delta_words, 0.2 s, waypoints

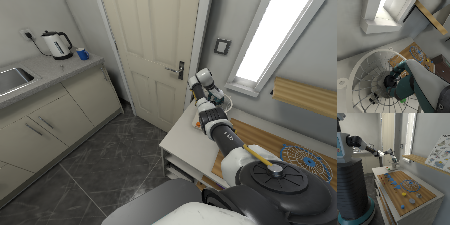R 308 564 598, 0 100 1, 98 0 -22, 33, tips 16 22 124, 25 70 125, 6 71 125, -10 43 56, -22 42 51. Base. Head -26 47. Camera 705, 0 75 67, 100 -1 0

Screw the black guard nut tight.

R down 1 near 3 tipaway 0 close 14t500502500i499500500m500499500r500500500l500500500 B500500500
